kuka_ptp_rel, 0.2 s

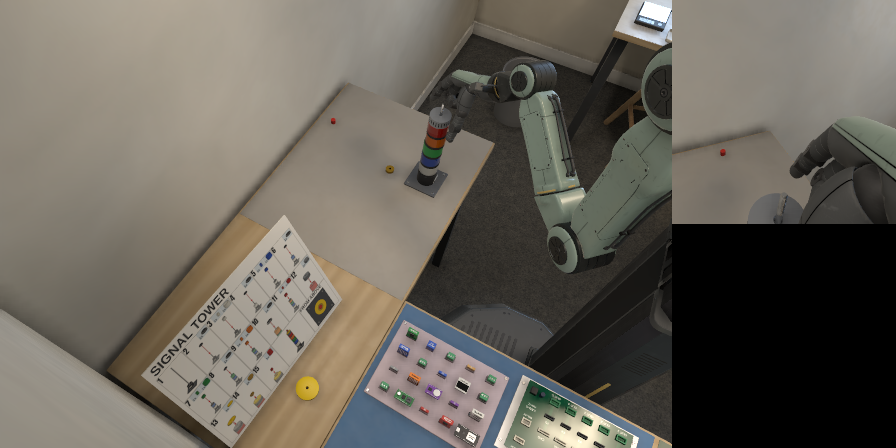R joints 47 -6 129 17 -82 17, 452 -244 264, 33 27 -90, 62 -78 0, 83, tips 20 -13 147, 19 124 148, 8 52 89, -13 49 79. Torso joints 789. Base. Camera 264 647 1178, 25 -46 -85, -88 -47 -1

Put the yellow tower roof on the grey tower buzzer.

PTP_REL {A1 -0.25, A2 0.27, A3 2.64, A4 -0.26, A5 -2.70, A6 1.06}
GRIP(73.8)
SET_thumb({thumb_x -0.1, thumb_y 8.1, thumb_z 2.0})
SET_index({index_x -0.1, index_y -8.2, index_z 2.1})
